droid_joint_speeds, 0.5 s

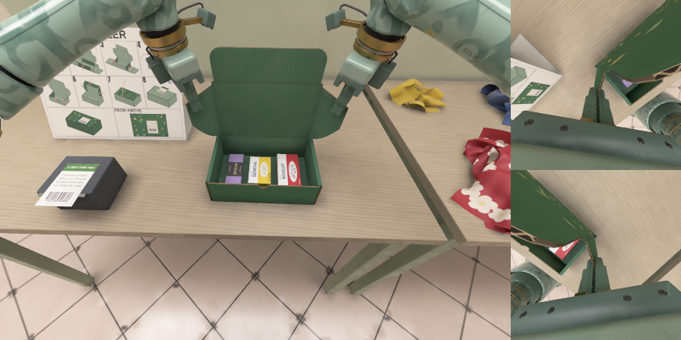R joints 104 33 -69 89 128 -124 42, 600 -163 973, 15 11 -98, 81 -58 6, 2. L joints 104 30 -69 86 128 -125 43, 604 143 973, 14 -10 -98, -82 -56 -6, 2. Torso joints 199. Base. Camera 208 2 1227, 64 2 -76, 3 -100 0

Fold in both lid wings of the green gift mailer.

[0.15, 0.05, -0.25, 0.34, -0.20, 0.25, 1.09, 1.00, 0.15, 0.05, -0.26, 0.34, -0.18, 0.26, 1.07, 1.00, 0.000, 0.000, 0.000, 0.000]
